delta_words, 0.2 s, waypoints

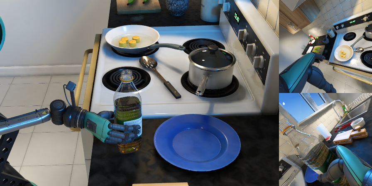R -42 702 891, 90 20 39, 40 -1 -92, 67, tips 14 6 126, 20 88 126, 3 88 125, -13 87 122, -28 86 109. L -329 324 1441, 0 100 0, -69 0 -72, 96, tips 15 12 123, 21 -106 124, 4 -106 125, -13 -107 122, -28 -104 102. Camera 1712, -1 56 83, 100 2 0

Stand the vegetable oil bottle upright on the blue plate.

R right 1 up 29 away 1 tipaway 0 close 15t502525499i500481499m501489498r501494500l500499501 L left 1 tipaway 0
